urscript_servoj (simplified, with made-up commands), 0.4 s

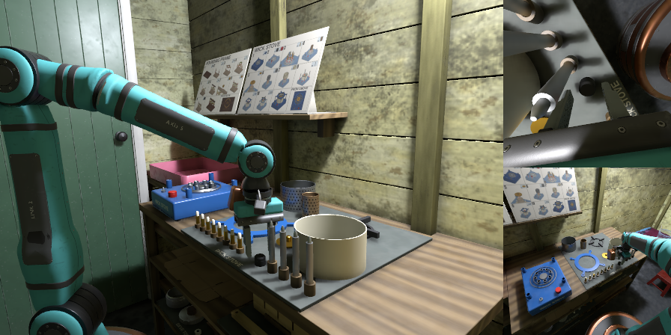R joints 35 -7 123 0 64 -105, 461 -281 49, 0 0 -100, -94 34 0, 46. Camera 25 -885 391, 56 81 -18, 82 -58 -4
servoj([0.6123, -0.1183, 2.1467, 0.0006, 1.1104, -1.8347])
rq_move(148)

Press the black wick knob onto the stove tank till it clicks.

servoj([0.6131, -0.1041, 2.1750, 0.0009, 1.0673, -1.8356])
